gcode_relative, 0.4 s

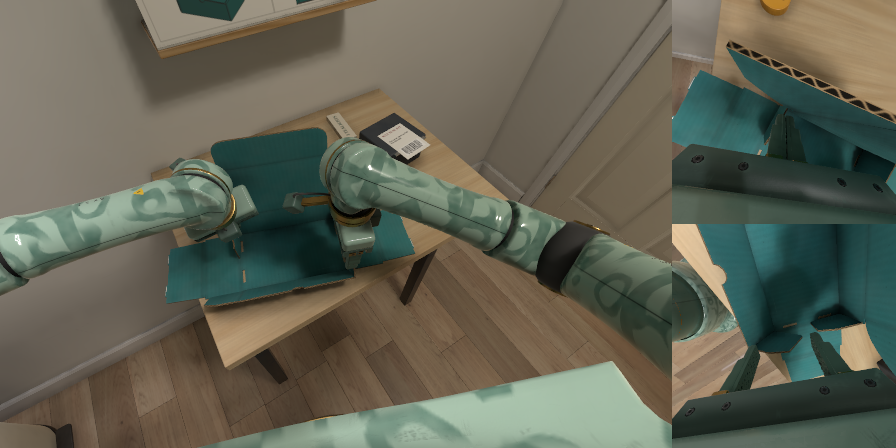R 416 -88 92, 12 1 -99, 99 3 12, 70. L 506 117 77, 42 2 -91, 28 -95 11, 0. Base. Head -10 55. Camera 117 -14 595, 56 -10 -82, -18 -98 0

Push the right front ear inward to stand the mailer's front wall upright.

T1 G91 G1 X9.5 Y-1.0 Z-8.8 A0.0 B0.3 C0.0 S69.6
T2 G91 G1 X0.0 Y0.0 Z0.0 A0.0 B0.0 C0.0 S5.0
